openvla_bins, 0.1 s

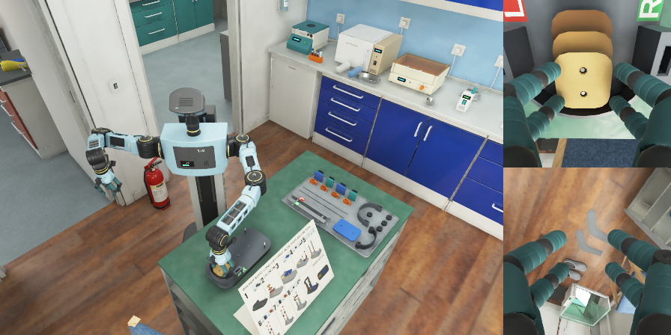R -676 114 1579, 1 74 67, 97 16 -19, 37, tips 19 -26 131, 19 27 131, -19 27 131, -19 -27 131. L -125 423 1392, 2 74 68, 73 45 -51, 48, tips 19 32 131, 19 -32 131, -19 -31 131, -19 31 131. Base. Camera 1314, -1 -74 -67

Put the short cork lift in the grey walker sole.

128 128 128 128 128 128 85 128 128 128 128 128 128 128 128 128 128 128 128 128 126 126 128 128 128 112 128 128 128 128 128 128 128 128 128 128 128 128 128 128 128
